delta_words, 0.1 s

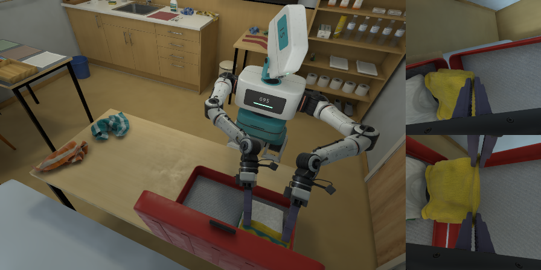R 174 733 349, -6 60 -80, -32 -77 -56, 7. L 293 732 297, -31 64 -70, -31 -77 -56, 7. Base. Camera 968, 2 69 73, 100 -3 0

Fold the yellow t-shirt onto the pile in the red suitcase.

R down 11 away 1 tipaway 0 close 2 L down 11 away 1 tipaway 0 close 1 B500500500
